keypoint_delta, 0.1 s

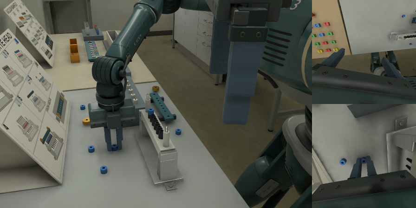R -109 443 630, 0 100 0, 96 0 26, 16. L 73 117 277, 0 100 0, 7 0 100, 110. Base. Camera 458, 0 46 89, 100 0 0

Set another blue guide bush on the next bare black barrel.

R500495500515500504485500496 L500500500
